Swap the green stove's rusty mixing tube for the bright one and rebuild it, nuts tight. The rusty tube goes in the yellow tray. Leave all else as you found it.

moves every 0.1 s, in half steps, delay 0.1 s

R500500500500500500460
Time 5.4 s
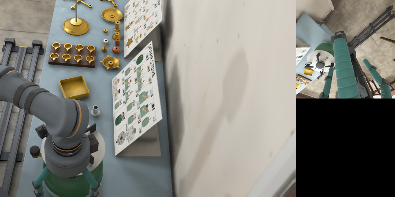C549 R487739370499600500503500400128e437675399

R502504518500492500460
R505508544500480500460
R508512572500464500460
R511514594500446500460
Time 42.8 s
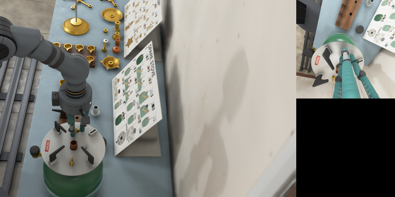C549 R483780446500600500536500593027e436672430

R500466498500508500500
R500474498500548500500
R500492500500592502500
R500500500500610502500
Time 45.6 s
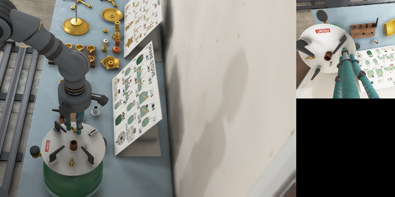C549 R483779445500600500438500578027e435669444

hold
hold
hold
hold
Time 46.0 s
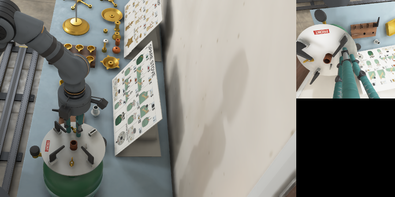C549 R482780445500600500437500578027e436669444

hold
R500500500500500500482
R500500500
hold
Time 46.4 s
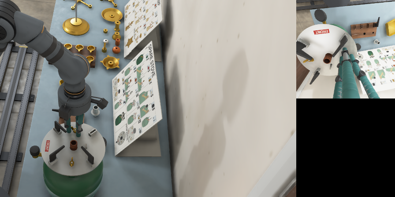C549 R482780445500600500437500578019e436669444

hold
hold
hold
hold
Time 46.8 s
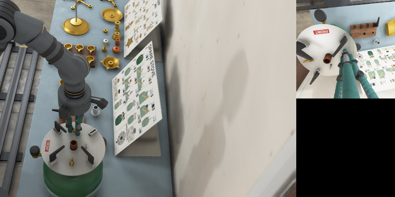C549 R482780445500600501437500578016e436669444

hold
R502500500498474500500e504500491
R502500500498428500500
R504500499498396500500
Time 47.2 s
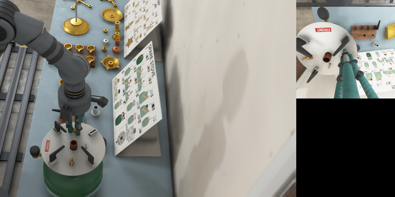C549 R483780445500600500419500559016e436669442

R504500499498388500500
R504500499498388499500
R504500501498386499500
R502500501498388499500
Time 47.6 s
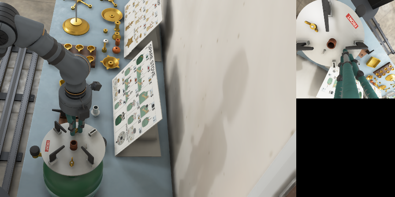C549 R483780445499600500403500477016e437669439

R502500501498388499500
R502500501498388499500
R502500501500388498500
R502500501500386498500
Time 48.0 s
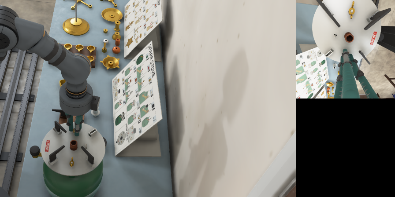C549 R483780445499600500454500411016e437670437

R502500501500386498500
R500500502499388496500
R500500502499388496500
R500500502500386498500
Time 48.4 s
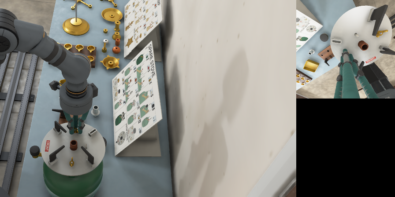C549 R483780445499600500538500408016e437670435

R500500500500388498500
R500500500501388498500
R500500500501386498500
R500500500501388498500
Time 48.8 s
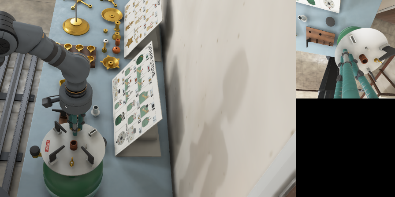C549 R483780446500600499595500470016e437671433

R500500500501388498500
R500498498500388500500
R500498498500388500500
R501498498500388500500
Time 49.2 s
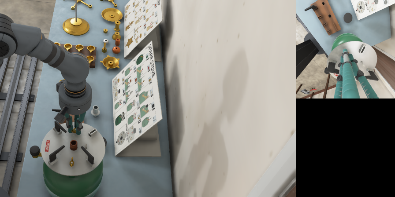C549 R482780445500600500585500553016e436671431

R501498498500388500500
R501498498500414500500
R501498498500458498500
hold
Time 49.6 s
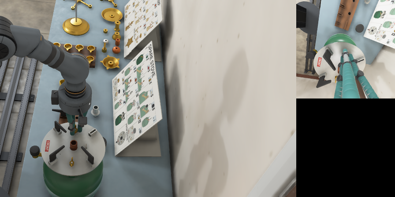C549 R482780445500600500539500592016e436672430

R502498500500500500500
hold
hold
R502498500500502500511
hold
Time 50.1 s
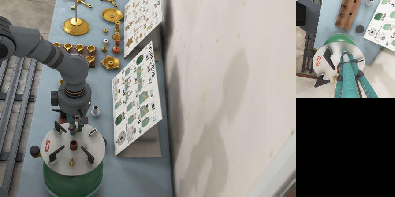C549 R482780445500600500539500592016e436672430

hold
hold
hold
hold
R500490500
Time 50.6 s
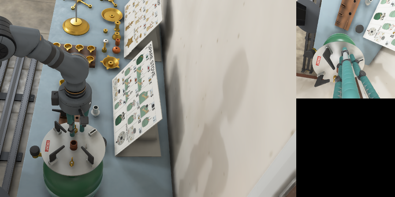C549 R483780445500600500539500592027e436672430

R502470500
R502468500500526500500
R500484500500572500500
R500498500500602502500
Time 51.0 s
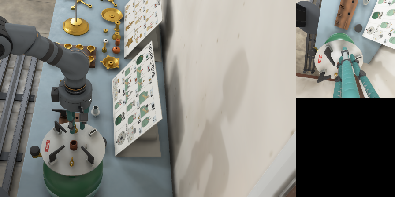C549 R483775445501600500554500584027e434670430

R500502500500612502500
R500500500500614502500
R500500500500614500500
R500500502500612500500
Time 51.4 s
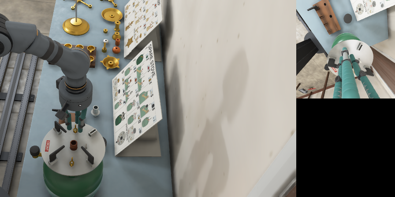C549 R483775445500600500599500515027e434670432

R500500502500612500500
R500500500500614500500
R500500498502614500500
R500500500502614500500
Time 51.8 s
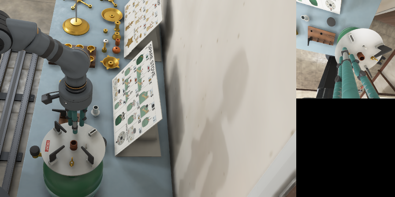C549 R483775445500600500575500434027e434669434

R498500500500612502500
R500500500500612502500
R500500500500614500500e499500504
R500500500500614500500
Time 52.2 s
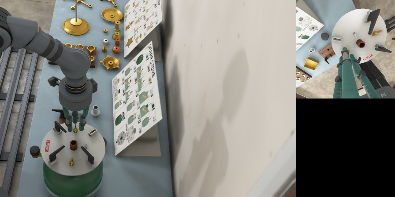C549 R483775445500600500509500400027e434669436

R500500500500612500500
R500500502500612500500
R500500502500612500500
R500500500500612500500
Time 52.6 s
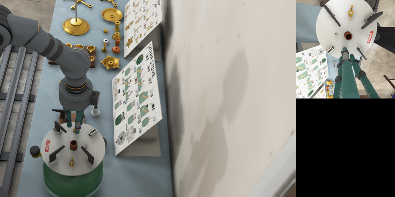C549 R483775445500600500422500437027e434668439

R500500498500614500500
R500500500500614500500
R499500502500614500500
R498500500500612500500
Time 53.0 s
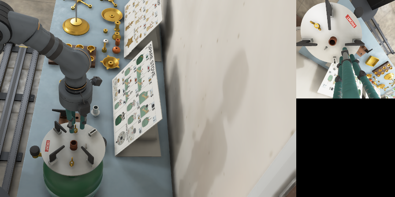C549 R483775445500600500402500520027e433668442

R500500500500612500500
R500512500500588500500
R502530500500540500500
R504532499498508500500
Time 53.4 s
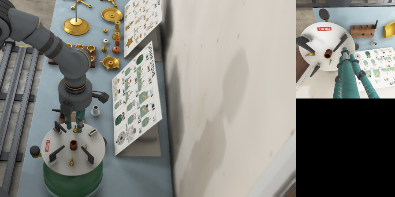C549 R483777445500600500439500579027e435669445

R502516500
hold
hold
hold
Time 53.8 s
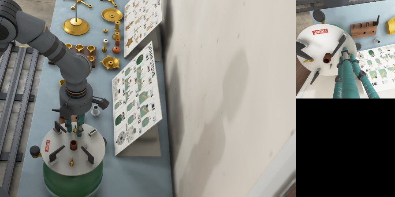C549 R483780445500600500440500580027e436669445

hold
R502500500500500500482
hold
R500500500
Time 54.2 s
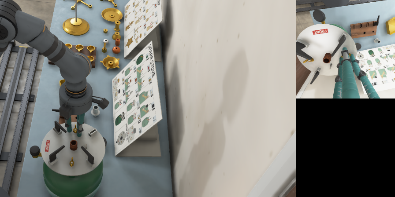C549 R483780445500600500440500580024e436669445

hold
hold
hold
hold
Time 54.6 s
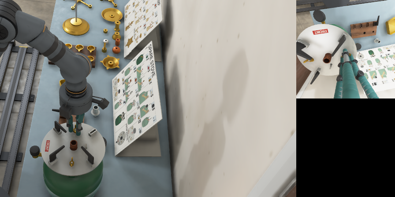C549 R483780445499600500440500580017e436669445

hold
R500500500501492498500
R500500502501452498500
R500500502500408498500
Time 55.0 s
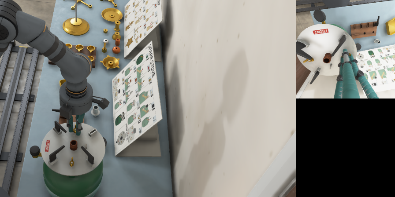C549 R483780445499600500438500578016e436669445

R500500502500390498500
R500500502501388498500
R500500502501388498500
R500500502500388498500
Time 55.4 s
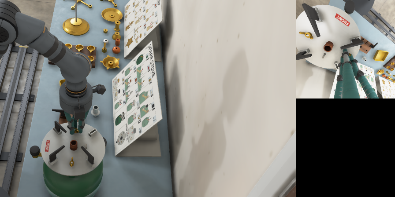C549 R483780445500600499400500502016e436669442

R500500500500386500500
R500500500502386500500
R500500500502388500500
R500500500500388500500
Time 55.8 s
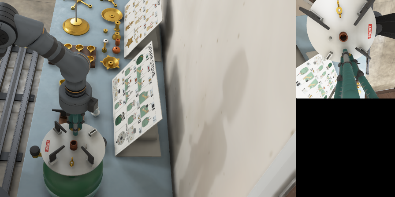C549 R483780446500600499434500425016e436669439

R500500500500386500500
R500500498500386500500
R501500498500388500500
R501500498500388500500
